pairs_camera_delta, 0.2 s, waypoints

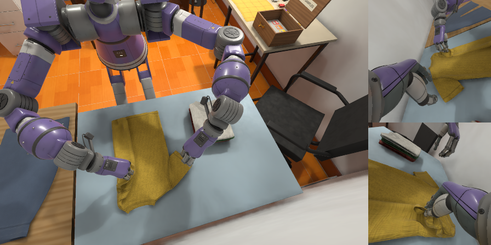R -230 191 687, 1 48 88, 99 11 -7, 0, tips 15 39 126, 22 51 126, 4 50 126, -13 47 121. L 28 108 633, -4 48 88, 73 -59 35, 40, tips 15 -19 124, 21 -74 126, 3 -74 125, -13 -75 122. Base. Camera 758, 4 -48 -88

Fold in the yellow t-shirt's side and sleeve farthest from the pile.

R: position x=+13 y=-2 z=-2 rotation rx=+0.2 ry=-3.2 rz=+2.3 thumb thumb_x=+1 thumb_y=+17 thumb_z=-6 index index_x=-1 index_y=-10 index_z=-4 middle middle_x=+0 middle_y=-5 middle_z=-2 ring ring_x=+0 ring_y=+0 ring_z=+0 | L: position x=+0 y=+0 z=+0 grip=-1 thumb thumb_x=+1 thumb_y=+0 thumb_z=+0 index index_x=+0 index_y=+1 index_z=+0 middle middle_x=+0 middle_y=+0 middle_z=+0 ring ring_x=+0 ring_y=+1 ring_z=+0
